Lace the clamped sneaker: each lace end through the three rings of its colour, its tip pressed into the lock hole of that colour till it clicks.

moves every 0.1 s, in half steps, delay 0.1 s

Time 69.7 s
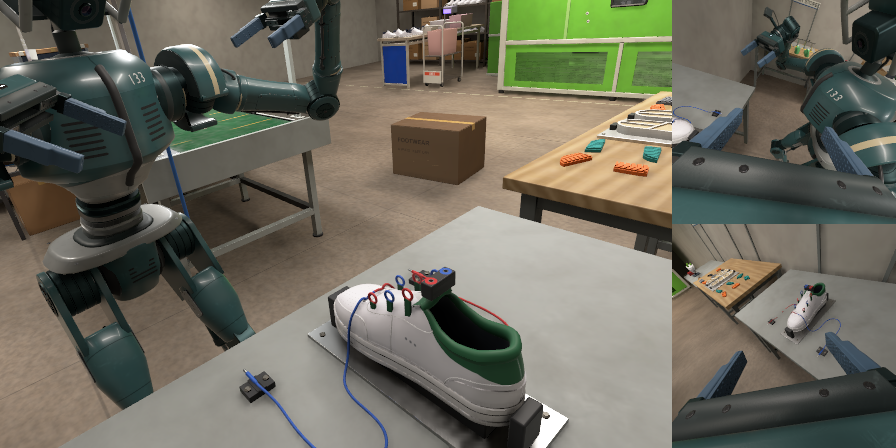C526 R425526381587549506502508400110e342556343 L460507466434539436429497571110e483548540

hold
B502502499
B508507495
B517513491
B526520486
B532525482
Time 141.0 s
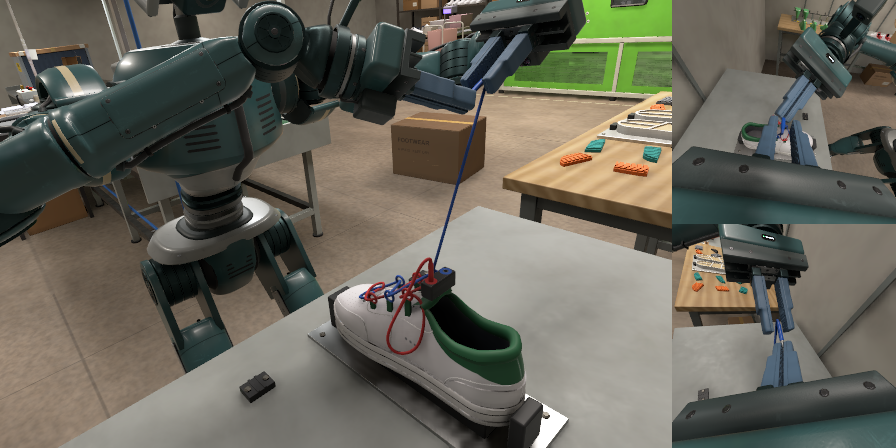C526 R533523373592537514532451419002e415526341 L536522376434550444439507579018e557528471

L502502501497502505500
L504504500494504508500
hold
hold
hold
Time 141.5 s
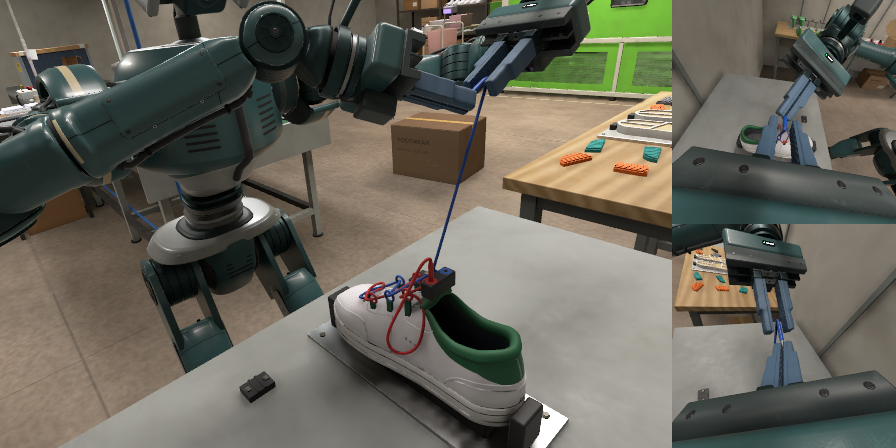C526 R533523373592537514532451419002e415526341 L537522376431546444440507580018e557530471

L500500500500500500482
hold
L500500500
hold
hold
hold
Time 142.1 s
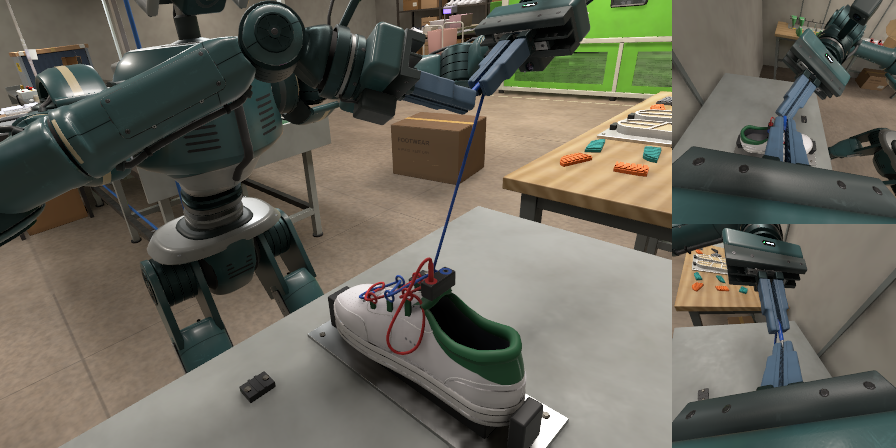C526 R533523373592537514532451419002e415526341 L537522376431546444440507580004e557530471

hold
hold
R500500500500500500514
hold
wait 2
R496500500
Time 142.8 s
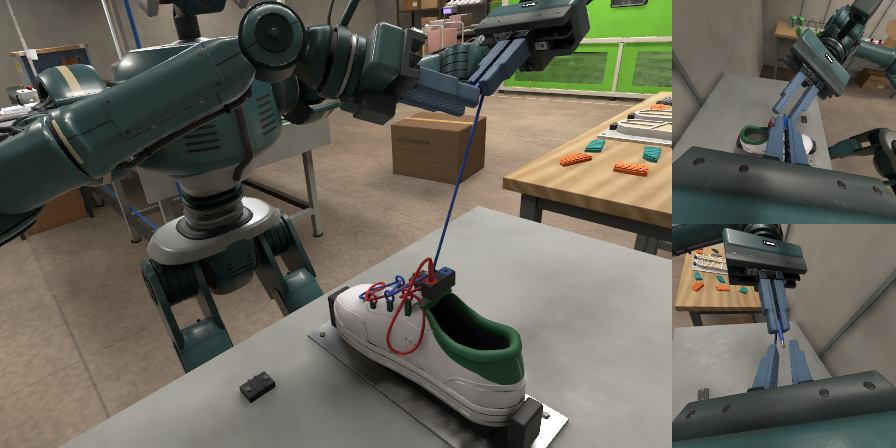C526 R533523373592537514532451419016e415526341 L537522376431546444440507580004e557530471

R487500496 L500504500501500498500
R470506488502502501500 L498512495507498495500
R451516477507508503500e448506488 L496522489512496488500
R438528468514514507500e432510485 L496534485519494483500
R427542463521520508500e420518491 L495544482524492478500
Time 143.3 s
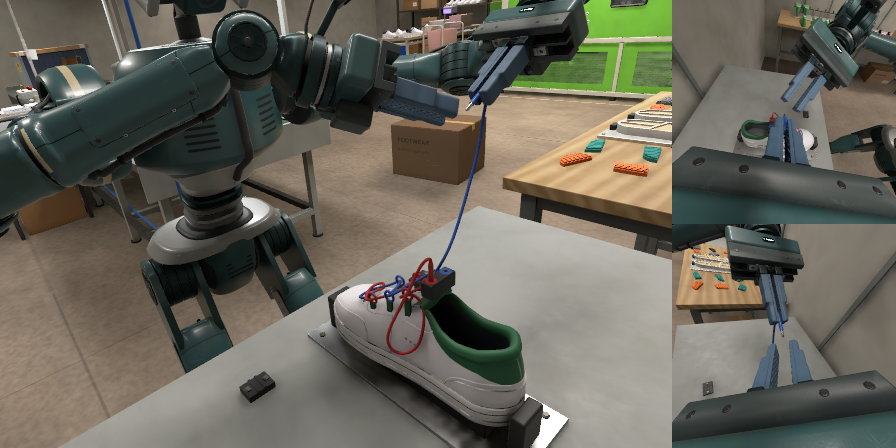C526 R525525369592538512530454416016e409527340 L536525374435554446439506579004e556529470

R425556462523524511500 L496550480527492475500
R428562465525524512500 L494550480528492474500
R438572472525524512500 L496550480528490474500
R449582482525526512500 L498550481526490473500
R460594490525526512500 L498548481526490473500
